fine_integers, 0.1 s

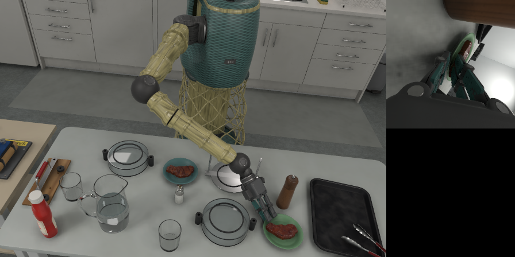R 961 2 25, 73 41 -55, 49 27 83, 15. Base. Camera 1621 -478 1071, -74 16 -65, 16 99 7
96084,235,2457,12243,20814,11154,1508,0,0,0

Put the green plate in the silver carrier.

96231,267,2329,12254,20819,11154,8,1,0,-1
